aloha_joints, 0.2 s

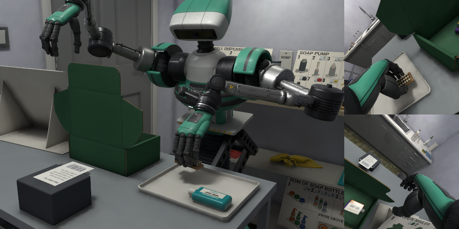R joints 122 29 -68 70 -108 99 -146, 622 -156 335, -5 -4 -100, 100 3 -5, 64, tips 15 8 125, 21 87 125, 4 87 125, -12 87 122, -27 88 110. L joints 78 68 -63 125 55 -76 54, 515 211 51, 1 0 -100, -100 5 -1, 27, tips 15 -27 124, 21 -69 125, 4 -70 126, -13 -69 122, -28 -66 109. Torso joints 173. Base. Camera 1253 696 408, -78 -57 -25, -59 81 2
[1.354, 1.180, -1.095, 2.190, 0.959, -1.322, 0.940, 0.29, 0.015, -0.027, 0.124, 0.021, -0.069, 0.125, 0.004, -0.070, 0.126, -0.013, -0.069, 0.122, -0.028, -0.066, 0.109, 2.127, 0.506, -1.184, 1.215, -1.884, 1.735, -2.548, 0.67, 0.015, 0.008, 0.125, 0.021, 0.087, 0.125, 0.004, 0.087, 0.125, -0.012, 0.087, 0.122, -0.027, 0.088, 0.110, 0.173, 0.000, 0.000, 0.000]

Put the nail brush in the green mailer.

[1.380, 1.172, -1.070, 2.187, 0.998, -1.358, 0.925, 0.13, 0.015, -0.041, 0.120, 0.021, -0.061, 0.123, 0.004, -0.064, 0.124, -0.012, -0.067, 0.121, -0.028, -0.064, 0.109, 2.127, 0.505, -1.184, 1.214, -1.885, 1.734, -2.549, 0.67, 0.015, 0.007, 0.125, 0.021, 0.087, 0.125, 0.004, 0.087, 0.125, -0.012, 0.087, 0.122, -0.028, 0.090, 0.109, 0.173, 0.000, 0.000, 0.000]
